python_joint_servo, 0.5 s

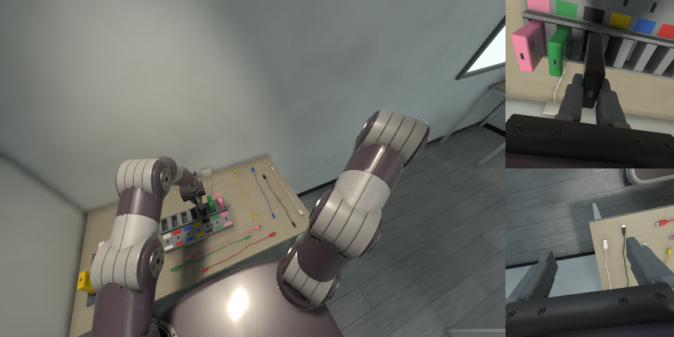R joints 60 17 29 102 0 32 -60, 239 -500 266, 0 0 -100, 0 100 0, 94. L joints -21 63 -4 90 -14 20 34, 549 24 162, 22 1 -97, -1 100 0, 22. Torso joints 848. Base. Camera 15 -34 915, 61 -26 -75, -39 -92 0
right.servo_j([1.051, 0.297, 0.504, 1.788, -0.001, 0.553, -1.050])
right.gripper.move(0.094)
left.servo_j([-0.358, 1.094, -0.077, 1.568, -0.244, 0.352, 0.588])
left.gripper.move(0.022)
torso.move(0.848)
base.move(0.000, 0.000, 0.000)

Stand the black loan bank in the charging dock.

right.servo_j([1.052, 0.298, 0.504, 1.787, 0.000, 0.554, -1.052])
left.servo_j([-0.366, 1.117, -0.078, 1.540, -0.239, 0.355, 0.592])
left.gripper.move(0.000)
